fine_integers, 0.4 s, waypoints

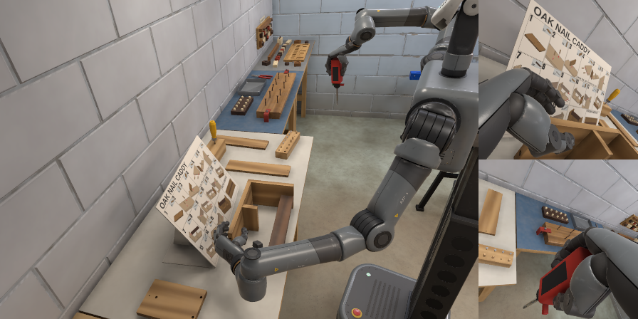R 470 -336 372, 0 -1 -100, 94 -34 0, 33, tips 2 23 121, 26 69 124, 6 76 126, -15 75 121. L 522 481 140, 27 -92 -27, -96 -26 -10, 40, tips 17 -19 124, 26 -75 125, 6 -75 125, -15 -77 121. Base. Camera 91 1047 892, 46 -68 -57, -85 -51 -8
46975,-33593,37232,25714,17980,-54,3333,214,2291,12117,2559,6936,12367,560,7611,12562,-1506,7467,12116,52193,48051,13956,15951,-13278,13145,3999,1686,-1858,12373,2610,-7511,12469,560,-7503,12451,-1523,-7661,12129,0,0,0

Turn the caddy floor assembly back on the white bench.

47086,-33377,37314,25702,17974,-109,1826,1853,7128,9877,2370,4956,11680,560,5293,11841,-1413,6738,12010,53066,50145,9419,15794,-12083,13961,3969,1694,-1883,12379,2592,-7520,12467,560,-7458,12466,-1552,-7574,12116,-4,0,8
